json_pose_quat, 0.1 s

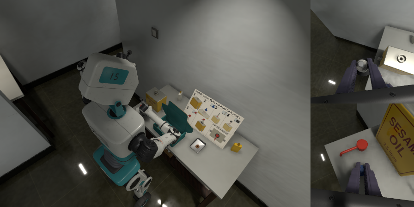R 415 185 43, 34 43 -84, 78 -62 0, 11. L 470 345 357, 46 20 -87, 40 -92 0, 29. Base. Camera -198 -530 1252, 47 44 -76, 68 -73 0
{"right": {"position": [0.415, 0.185, 0.043], "rotation": [0.124, -0.863, -0.416, -0.257], "gripper": 0.011}, "left": {"position": [0.470, 0.345, 0.357], "rotation": [0.053, -0.946, -0.195, -0.254], "gripper": 0.029}, "base": [0.000, 0.000, 0.000]}

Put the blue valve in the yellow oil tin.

{"right": {"position": [0.417, 0.185, 0.065], "rotation": [0.123, -0.864, -0.416, -0.256], "gripper": 0.000}, "left": {"gripper": 0.000}}
